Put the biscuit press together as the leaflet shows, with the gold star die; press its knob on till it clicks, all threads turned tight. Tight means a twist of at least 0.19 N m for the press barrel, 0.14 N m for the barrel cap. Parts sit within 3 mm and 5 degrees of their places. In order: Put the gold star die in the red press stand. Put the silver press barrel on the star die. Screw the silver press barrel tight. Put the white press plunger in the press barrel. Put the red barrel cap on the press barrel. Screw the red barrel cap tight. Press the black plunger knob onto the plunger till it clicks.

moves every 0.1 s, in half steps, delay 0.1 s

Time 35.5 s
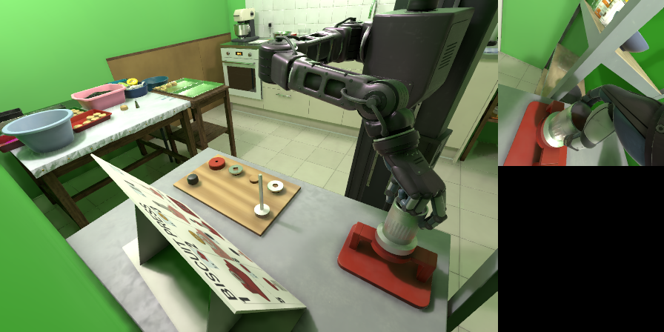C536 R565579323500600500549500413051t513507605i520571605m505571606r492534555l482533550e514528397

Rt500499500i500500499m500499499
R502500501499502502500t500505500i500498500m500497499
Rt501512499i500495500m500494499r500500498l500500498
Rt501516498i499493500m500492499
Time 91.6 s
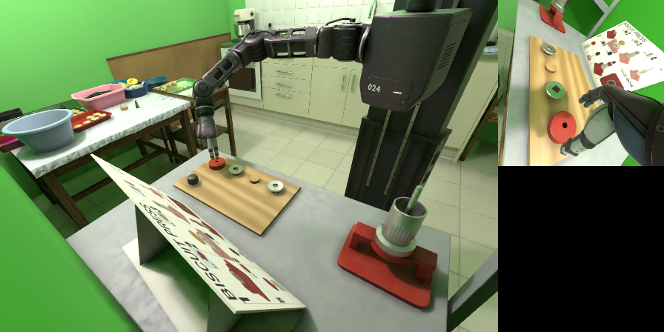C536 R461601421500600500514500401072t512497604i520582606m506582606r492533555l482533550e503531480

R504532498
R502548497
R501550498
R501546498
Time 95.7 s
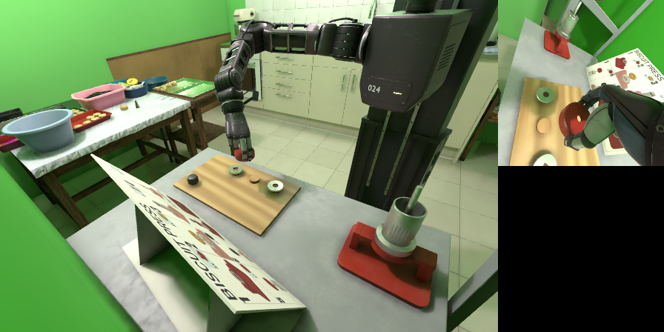C536 R493586391499600500524501403054t512507605i520574606m505573605r491535547l482535542e500521472

R587456421498492499500e486460432
R587456421500492500500e489454427
R587456421501494498500e493456420
R586456420500494500500e499454414
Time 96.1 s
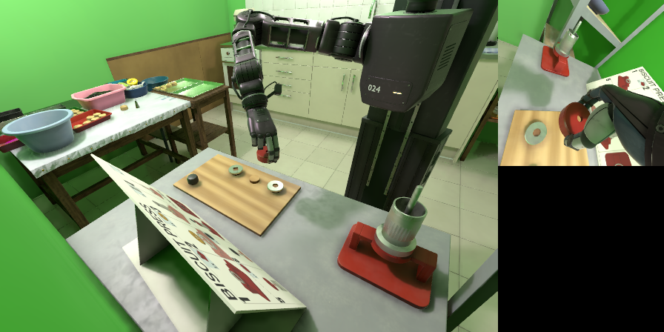C536 R507578377500600500529500404054t512507605i520574606m505573605r491536547l482535542e498514462

R586456420498494499500e506454411
R585456422498492499500e512458408
R585456422498494499500e518458409
R587456421500494500500e526460404
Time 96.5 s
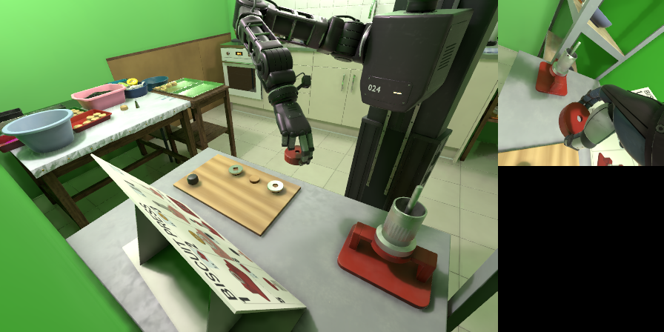C536 R526569360500600500533500406054t512507605i520574606m505573605r491536547l482535542e500503439

R587456421500494500500e534460406
R587458421500492500500
R585456422498494499500
R585456422497494501500
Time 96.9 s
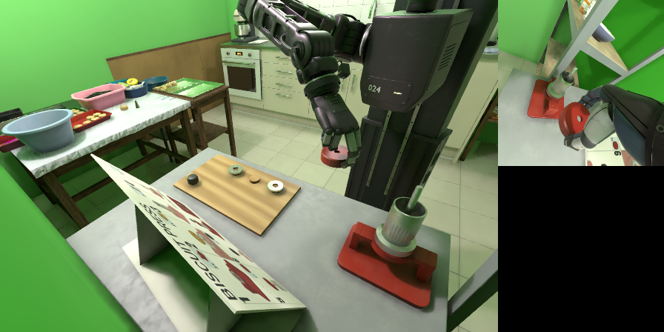C536 R540562346500600501537501407054t512507605i520574606m505573605r491536547l482535542e505498425

R585456422497494501500e553478417
R585466422500492500500e556486415
R581480424500492500500
R564504442500494500500
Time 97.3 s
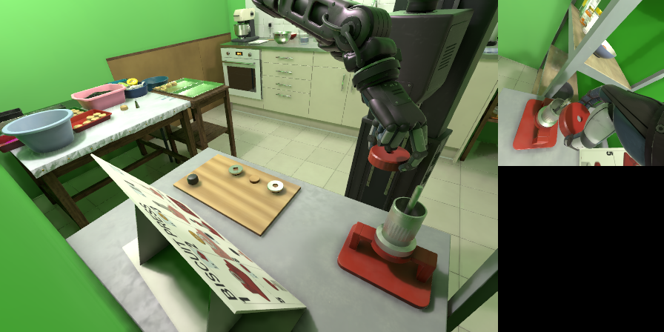C536 R558553329500600501542501409054t512507605i520574606m505573605r491536547l482535542e518494404

R537528468498496499500
R513532489
R503520499497498501500
hold
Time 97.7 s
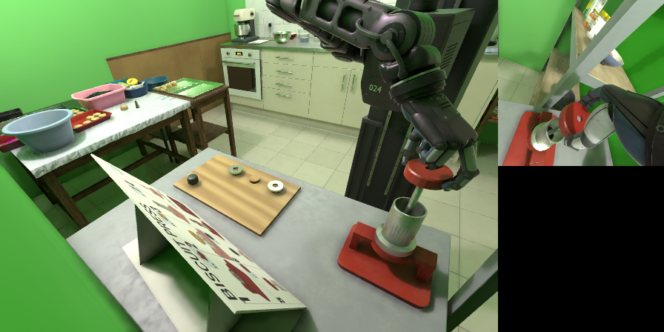C536 R565557323500600500544500410054t512507605i520574606m505573605r491536547l482535542e521497398

hold
hold
hold
hold
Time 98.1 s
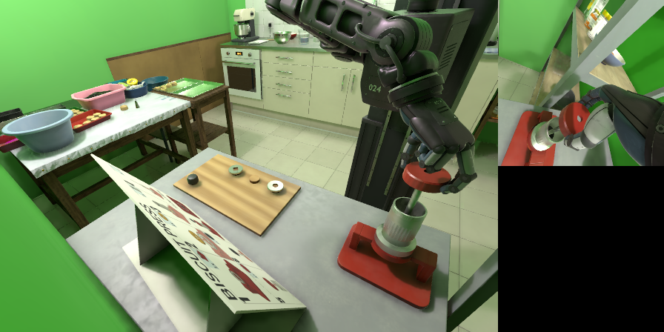C536 R565558323500600500544500410054t512507605i520574606m505573605r491536547l482535542e521497399

hold
Rt499515499m501491499
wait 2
R502514501
R502528501
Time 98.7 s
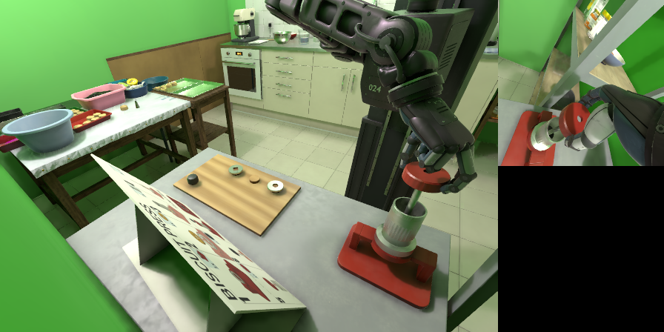C536 R565558323500600500544500410054t511507605i520573606m506573605r491536547l482535542e521497399

R502534501t502515499
R502528501
R502522501e502504497
R502518501e504500498
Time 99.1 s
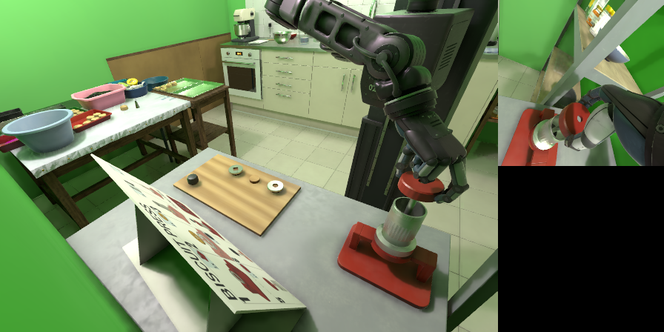C536 R565563323500600500545500410054t511507605i520573606m506573605r491536547l482535542e520499397

R502510501
hold
hold
R502518501
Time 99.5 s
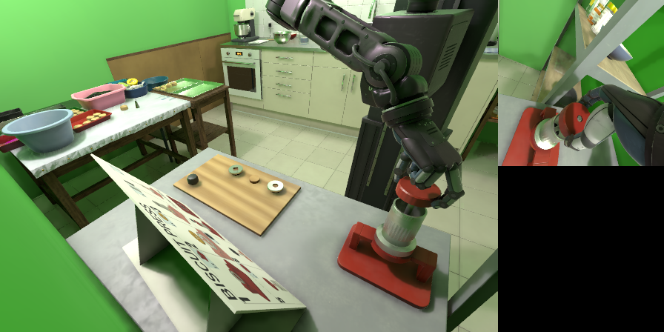C536 R565566323500600500544500410054t512507605i520573606m506573605r491536547l482535542e521500397

R502534501
R503540502
R503530499
R502524501t502516499
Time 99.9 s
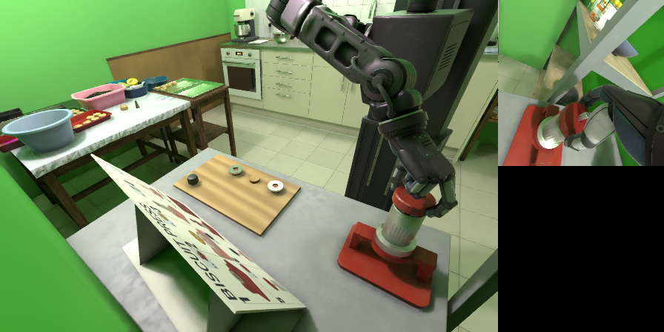C536 R565572323500600500545500410054t512507605i520573606m506573605r491536547l482535542e521502396

R502518501
hold
hold
hold
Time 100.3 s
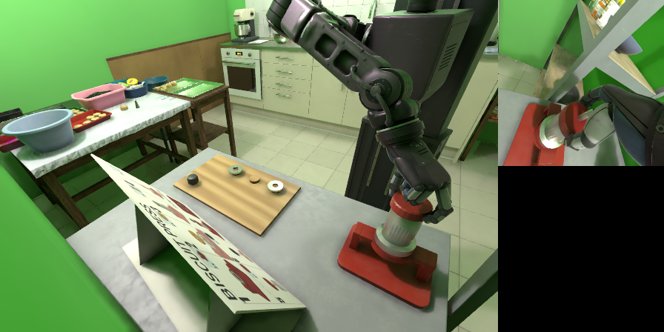C536 R565575323500600500544500410054t512507605i520573606m506573605r491536547l482535542e521504395

R502502501501520498500e508488498
R502502501501544498500e507494495
R503502502502572501500e501518491
R503502502501590503500e493552484
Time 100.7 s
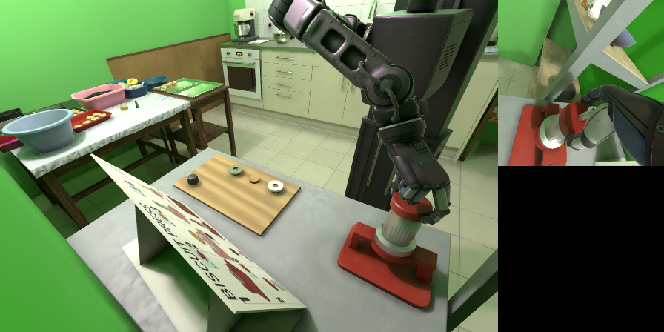C536 R565575323500600501521501402054t512507605i520574606m506573605r491536547l482535542e522503394

R503502499499602502500e504572470
R503500499497604501500e520578458
R503500499500604500500
R503500499500600500500e570482451
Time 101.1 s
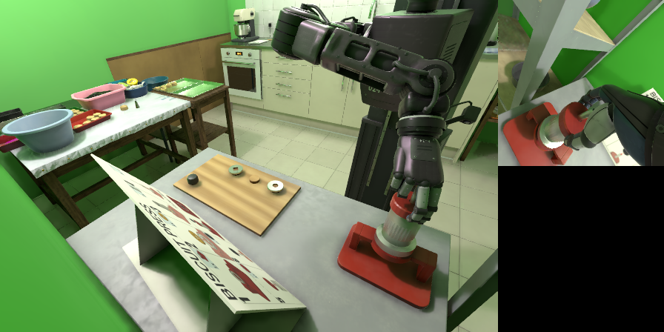C536 R565575323500600500462500407054t512507605i520573606m506573605r491536547l482535542e522514390

R503500499499588502500e588434456
R503500499499572502500t502512499i500495500m499493499e584430468
R502500501502544501500t501504500i500498500m500498500
R500500500502520501500t501499500i500501500m500501500
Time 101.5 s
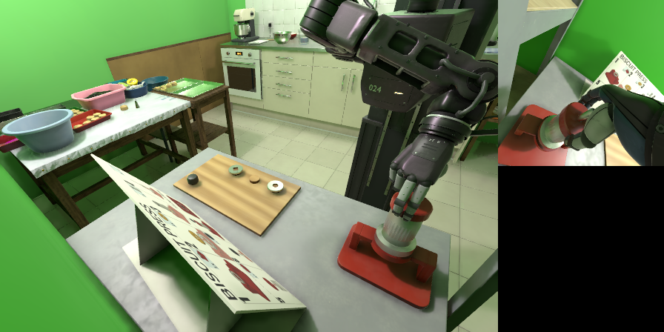C536 R565575323500600499420500440054t512507605i520573606m505573605r491536547l482535542e536507382

Rt500497500i500503500m501503500
R502500501500496500500t500495500i500505500m500505500
R502500501500476500500
R502500501500454500500i500502500m500503500r500499501l500499501e451524520
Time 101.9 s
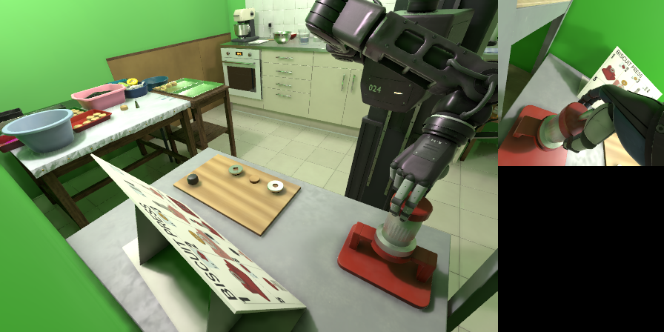C536 R565575323500600500418500442062t512503605i520577606m506577605r491536547l482535542e539506381

R499500502500428500500t501498500r500499504l501498502e420554534
R499500502501408498500m500501500r500499503l500499503e403580548
R499500502498396499500r500499506l500499505e412582553
R499500502498392499500i500501500l500499504
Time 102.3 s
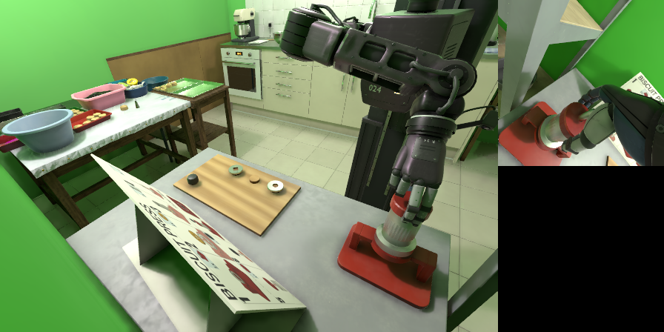C536 R565575323500600501457501410066t512500605i520578606m506579605r492535550l482534545e526514386

R502500501498392499500l500500503
R500498500500394500500r500500502
R503498499500396500500l500500501
R501498498499396497500
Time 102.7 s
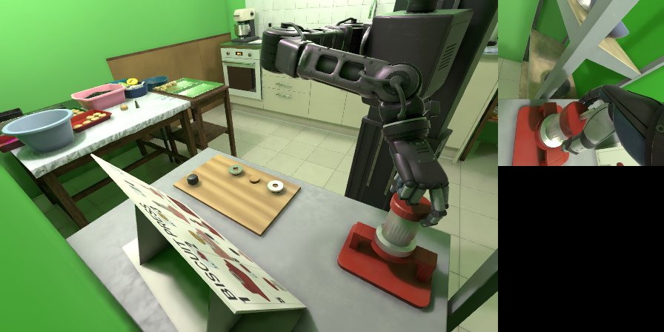C536 R565575324499600501535501406067t513500605i520579606m506579605r492534555l482534549e514522396

R501498498499396497500
R501498498499396497500l501500501
R503500499500394500500e538546462
R504500500500394500500t500504500i500497500m500495500e552510449
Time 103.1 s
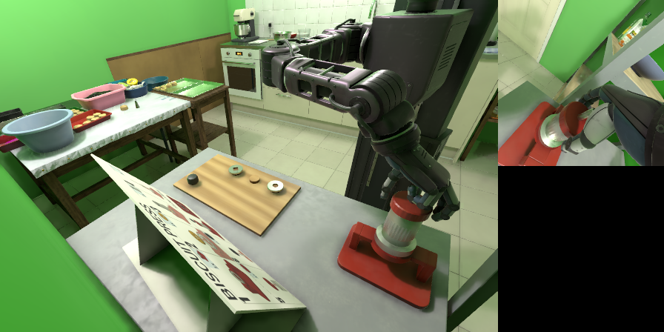C536 R565575323500600501587500451067t513500605i520579606m506579605r492534555l482533550e517532393

R505500499498406499500i500496500e558478444
R504500498498424499500t500504500m500495500e555468453
R503496499497454501500t500504500i500496500m500495500
R502498501499480502500t500504500i500496500m500495500
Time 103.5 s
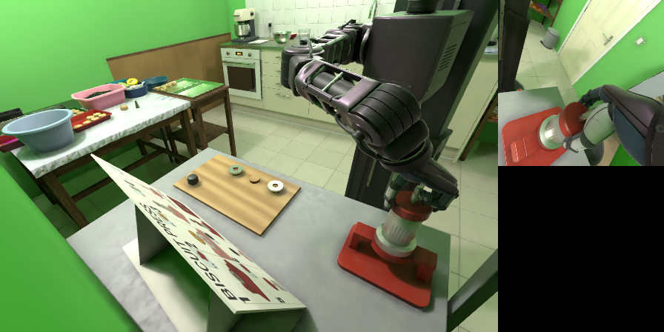C536 R565575323501600500600499501058t513504605i520575606m506574605r492534555l482533550e527528384

Rt500499500m499500500
Ri500496500m500501500
Rt500505500i500499500m500497500
Rt500511500i499496500m500493499r500500498l500500498
Rt500517499i499493500m500491499
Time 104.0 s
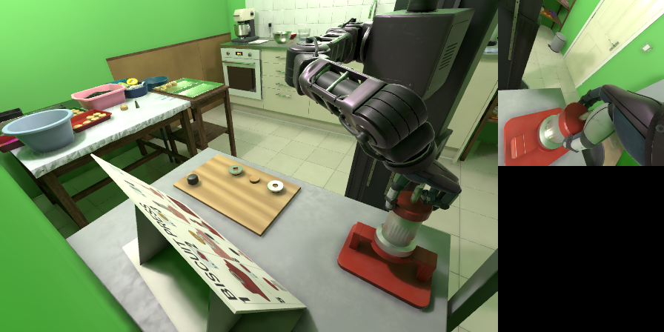C536 R565575323500600500600500503055t513505605i520573606m505573605r492534555l482533550e528528384

Rt500515499r500500497
Rt500515499i500492500m500491499l500500498
Rr500500498
R502498501500502500500r500500498l501500498
R502498501500520500500r500500498l501501498
R502498501500544500500
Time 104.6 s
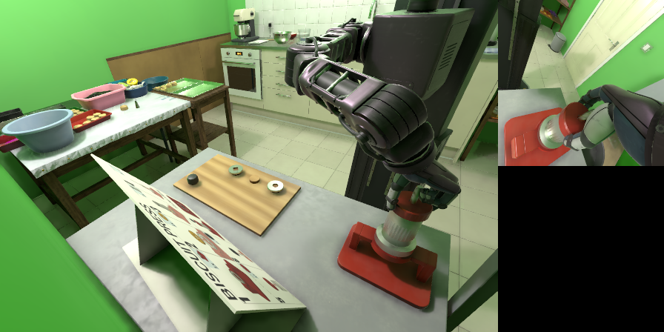C536 R565575323500600500600500502054t513506605i520573606m505573605r492534551l482533546e527528384

R501500503500572500500r500500498l500500498
R499500502500592500500e441490554
R499500502500602500500
R502498501500604500500t502515499r500501498l500501499
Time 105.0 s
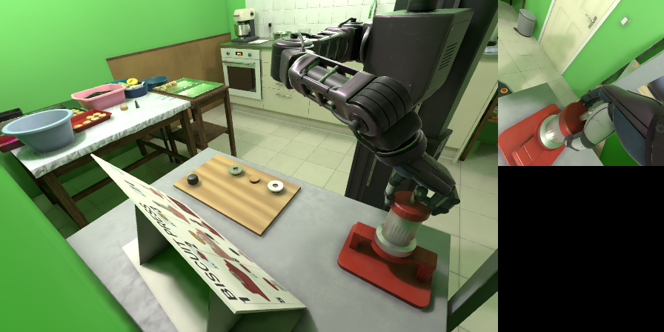C536 R565575323500600500589501454054t512506605i521572606m506573605r492534549l482534544e517525393

R502498501500596500500
R502500501500588500500e511414509
R502500504500586500500e512454500
R502500504500594500500e510494490
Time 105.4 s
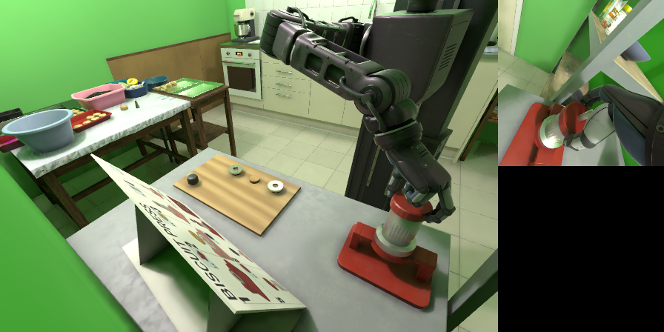C536 R565575323500600501550501414054t513506605i521572606m506573605r492534548l482535543e517513396

R502500501499602502500i499492500r499501499e515518479
R502500501499608502500e523548465
R502500501499608502500
R502500501500608500500e558510448
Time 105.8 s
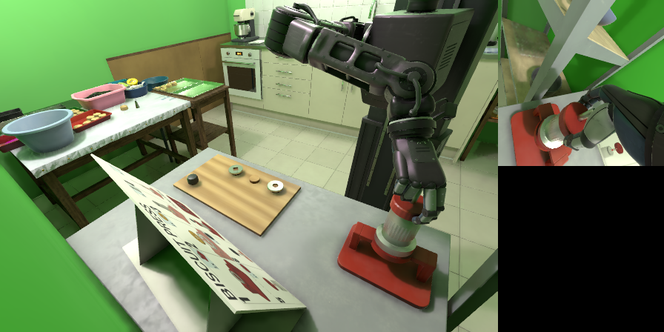C536 R565575323501600500478500402054t513507605i521573606m505573605r491535547l482535543e521517390

R503500499501602503500e585452445
R502500501501590503500e593426455
R502498501501568503500t500510500i499495500m500494499r500501500e584432468
R502498501502540501500t500502500i500499500m500499500r500501500
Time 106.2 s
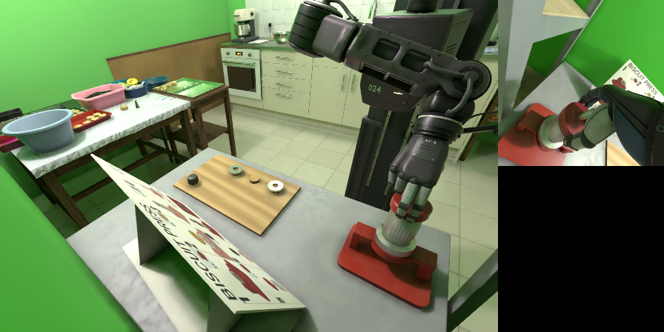C536 R565575323500600499428500430054t513506605i520572606m505573605r491535547l482535543e533510383

Rt500498500i500502500m500502500r500499500
Rt501497500i500504500m500504500r500499500
R501500503500492500500t501495500i500506500m500506500r500499501l500500501
R502500501500472500500t500495500r500498502e472510512
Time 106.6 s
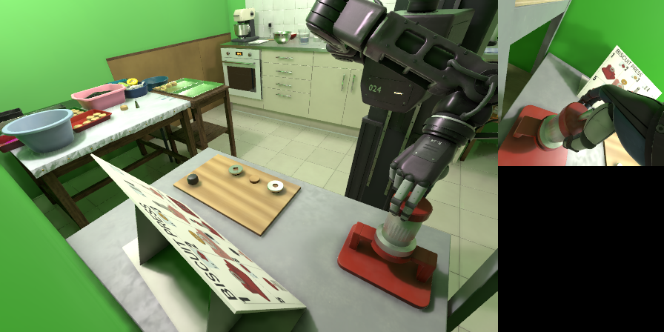C536 R565575323500600500417500444059t513504605i521575606m505576606r491535547l482535543e539506381

R502500501500448500500i500502500r500499505l500498505e442532524
R500500500500422500500l500499503e415556539
R499500502500404500500i499500500r500500503e407580548
R499500502500396500500r500500502l500500501e416576553
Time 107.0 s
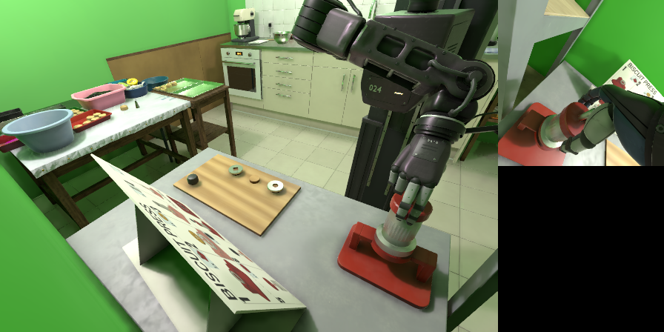C536 R565575323500600501445500416068t513499605i521579606m505579606r491533552l482533547e525515387

R499500502498394499500
R500500500498394499500r500500502l500500501
R502498501498394499500l501500501
R502498501499396497500r500500502l501500501
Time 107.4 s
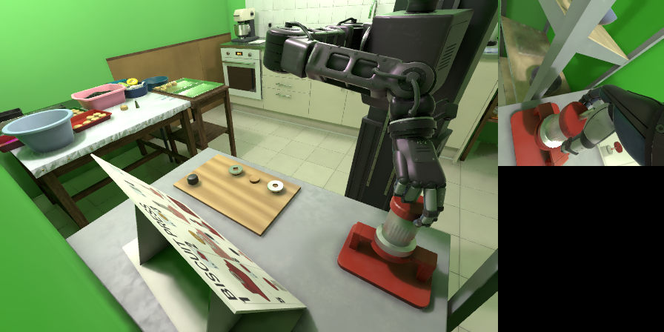C536 R565575323499600501505501400068t513499605i520579606m505580606r491533553l481533548e516522394

R501498498501398498500l500500501
R500498496501396498500l500500501
R502500497500394500500
R503500499498392499500e539540460
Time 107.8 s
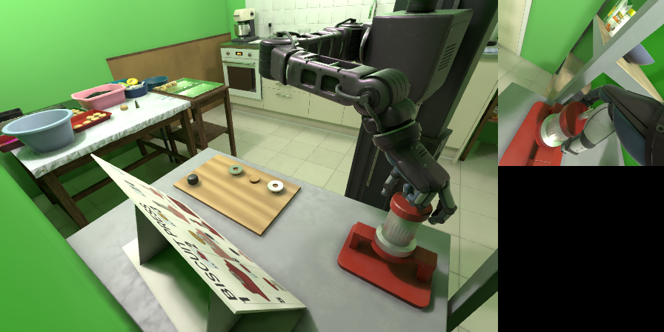C536 R565575323500600501574501432068t513499605i520579606m505580606r491533555l482533549e516530394

R504500500498396499500t500504500i500497500m500495500e552506449
R504500500498408499500
R504498500500430500500t500504500i500497500e551468456
R502498501500458500500t500504500i500497500m500495500
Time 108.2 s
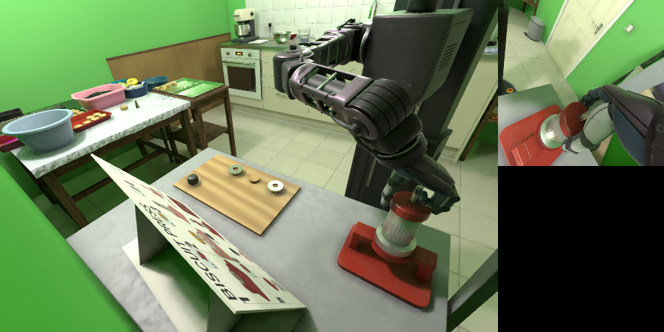C536 R565575323501600500600499491061t513502605i520576606m505575606r491533555l482533549e526531385

Rt500504500i500497500m500495500
Rt500504500i500497500m500500499
Rt500499500i500497500m500501500
R502500501t500503500i500499500m500497500
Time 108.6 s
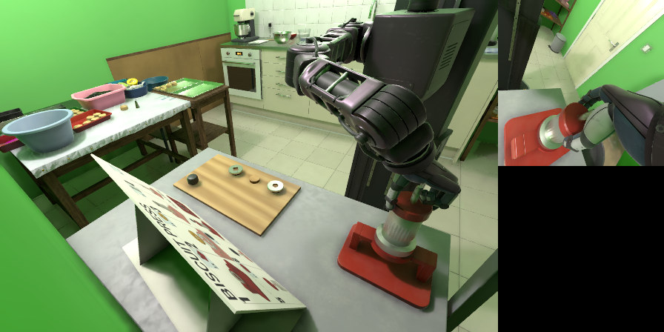C536 R565575323501600500600499503057t513505605i520574606m505575605r491533555l482533549e528528384

R502500501t500509500i500497500m500493499r500501498l500500499
Rt501515499i500494500m500491499r500500497l501500498
Rt501515499i500493500
Rt501515499i500492500m500491499r500500498l501500498
Rr500500498l500500498
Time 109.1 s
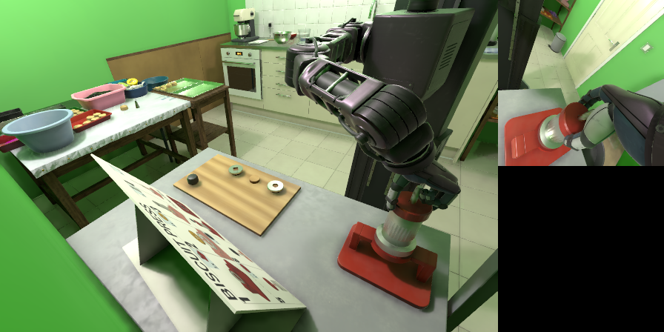C536 R565575323500600500600500503054t513507605i520574605m505573605r492533553l482533548e528528384

Rr500500498
R501500503i499492500r500500498l500500498
hold
Rr500500498l500501498
R501500503
hold
Rr500501499l500501499
R501500503500514500500
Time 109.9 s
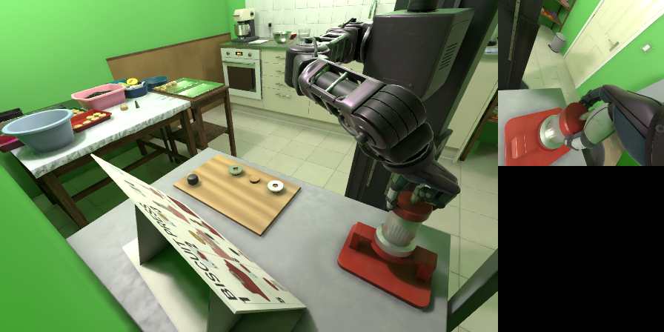C536 R565575323500600500600500503054t512507605i520573606m505573605r492534549l482534544e528528384

R501500503500536500500
R501500503499564502500
R501500503499586502500r500501499
R501500503500600500500
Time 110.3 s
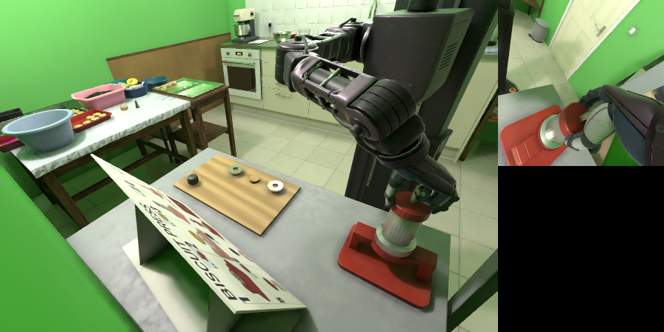C536 R565575323499600500597501475054t512507605i520573606m505573605r492534548l482535543e523527388

R501500503500604500500
R501500503498596499500
R501500503498584499500e525388508
R500500504501576498500e541398496
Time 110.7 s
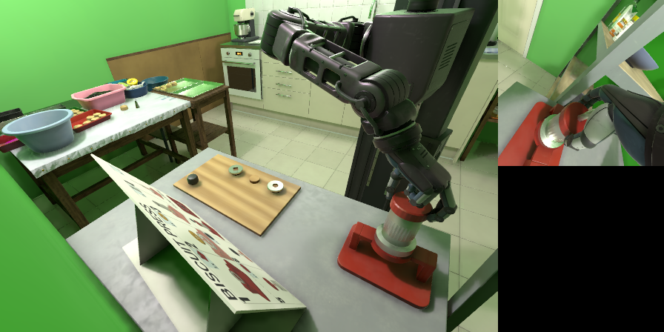C536 R565575323500600500555500417054t512507605i520573606m505573605r492535547l482535543e518509395

R501502505503574499500e532444493
R502502504502582501500e505508491
R501502503499590502500e490558485
R501500503499598502500e494586474
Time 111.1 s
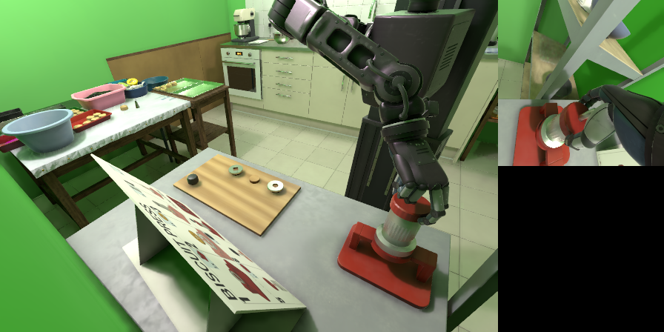C536 R565575323500600501505501400054t512508605i520574605m505574605r492535547l482535543e521507394

R502500501499602502500e519576460
R502500501499608502500
R502500501501604503500e577472447
R502500501502590501500e589432454
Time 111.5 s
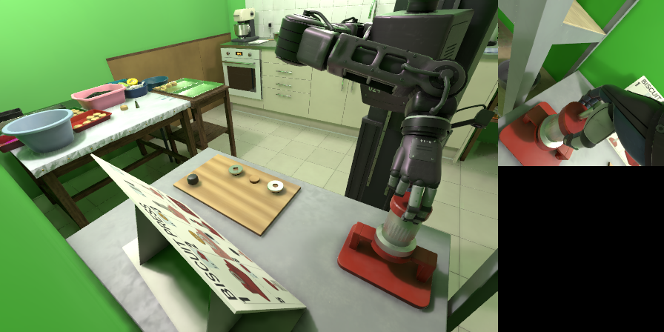C536 R565575323501600500446500416054t514507605i520574606m506573605r492535547l482535543e524517388

R502500501501568503500t500510499i499494500m500493499r500501499e584430468
R501500503499540502500t500503500i500499500m500498500r500501500
R501500503500518500500t500499500i500502500m500502500r500499500
Rt500497500i500504500m500504500r500499500
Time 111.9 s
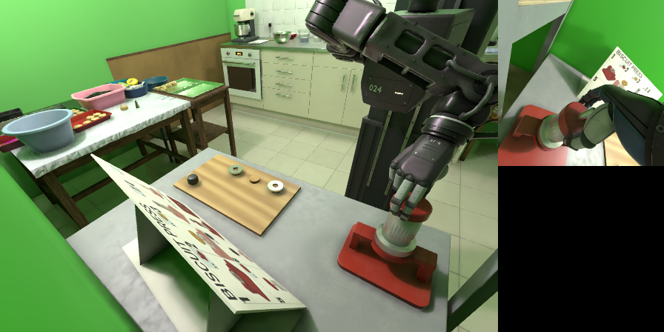C536 R565575323500600500417499444055t514506605i520574605m506574605r492536547l482535543e539506381

R501500503500494500500t500494500i500505500m500505500r500499501
R502500501500472500500t499494500r500500502l500500502e475508511
R502500501500450500500i500501500r500499505l500498504e449528521
R500500500500424500500l500499503e420560534
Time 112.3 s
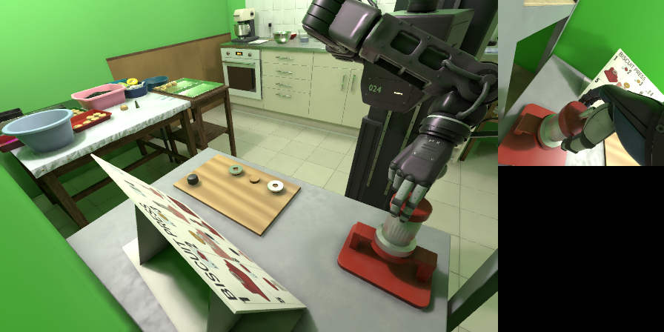C536 R565575324500600500427500432067t513500605i520579606m506579605r492534550l482535545e534508383

R499500502500406500500l501498504e408580546
R499500502500396500500r500500502l501499503e412576555
R499498502498394499500l500500501
R500500500498394499500r500500502l500500502
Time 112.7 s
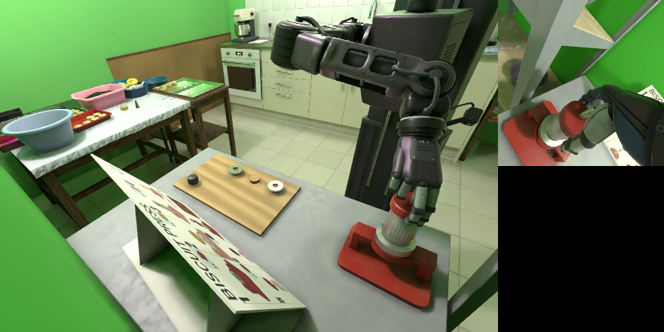C536 R565575324500600501485501401067t513499605i520579606m506579605r492534553l482533549e518521392

R502498501498394499500
R501498498499396497500r500500502
R501498498499398497500
R501498498498398499500
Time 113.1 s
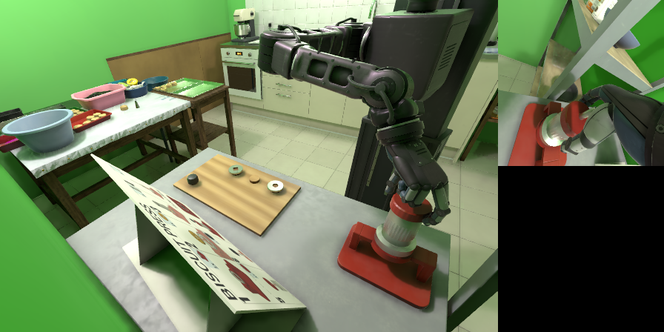C536 R565575324500600501552501415067t513499605i520579606m506579605r492534555l482533550e514524397

R503500499500394500500
R504500498500392500500e540542459
R503500499500394500500t500504500i500496500m500495500e553512448
R503498499498408499500e555484449
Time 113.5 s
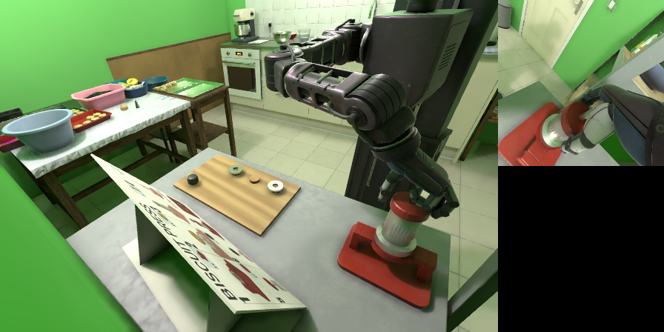C536 R565575324500600501592500461067t513499605i520579606m506579605r492534555l482533550e517532393

R504498500498426499500t500504500i500496500m500495500e553472452
R503500499500456500500t500504500i500496500m500501500
Rt499504500i500496500
Rt499504500i500496500e503490499
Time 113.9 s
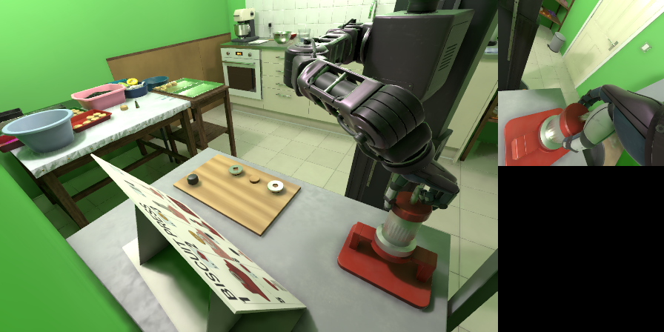C536 R565575323501600500600499503058t513504605i520574605m506576605r492534555l482533550e527529384

R501500503499502502500t500499500i500501500m500499500
Rt500505500i499497500m500496500l500500499
Rt501511500i499494500m500493500r500500498l500500498
Rt501516499i499492500m500492499l501500498
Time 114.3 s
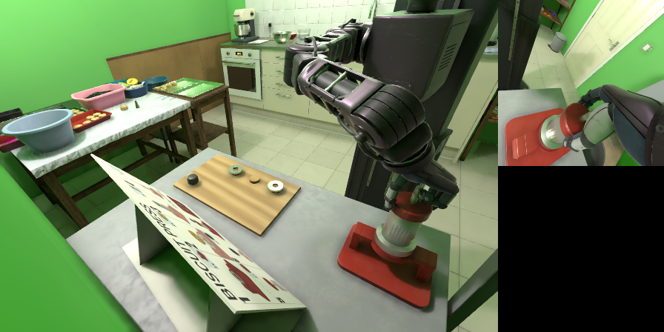C536 R565575324500600500600500503055t513507605i520573605m505574606r492534554l482533549e527528384

Rt501514499r500500497l501500498
Rt501515499i500491500m500492499l501500498
R502500501500512500500r500500498
R503500499500532500500r500500498l500500498
R500500500500560500500r500500498l500500498
